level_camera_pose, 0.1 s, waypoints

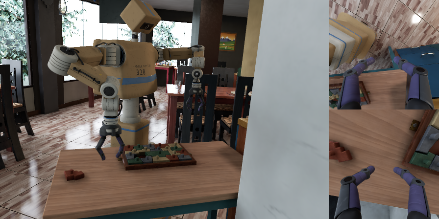R -209 462 1019, 0 100 1, 86 0 50, 45, tips 0 -31 146, 0 30 146. L 220 381 1637, 1 100 0, 98 -1 19, 45, tips 0 31 146, 0 -30 146. Base. Camera 1261, 1 23 97, 100 -5 0
R448616505500600501586500550045t500500500i500500500 L555595659501600500598499519045t500500500i500500500 B500500500

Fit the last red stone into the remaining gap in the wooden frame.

R440616500500600500584500554046t500499500 L555595659501600500598499519046
